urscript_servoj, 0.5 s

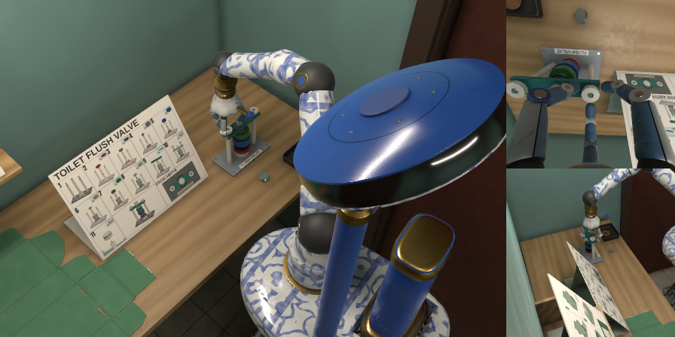R joints 55 48 45 85 -37 62 -59, 531 -240 170, -1 0 -100, 54 84 0, 38, tips 0 -27 147, 23 13 146, -23 13 147. Torso joints 583. Base. Camera -247 678 1472, 37 -50 -78, -80 -60 0
servoj([0.9659, 0.8424, 0.7841, 1.4883, -0.6409, 1.0846, -1.0381])
rq_move(187)
set_thumb([0.000, -0.027, 0.147])
set_index([0.023, 0.013, 0.146])
set_middle([-0.023, 0.013, 0.147])
set_torso([0.583])
set_base([0.000, 0.000, 0.0000])

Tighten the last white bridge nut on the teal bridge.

servoj([1.0418, 0.9186, 0.9381, 1.4920, -0.7886, 1.1424, -1.7365])
rq_move(188)
set_index([0.024, 0.013, 0.146])
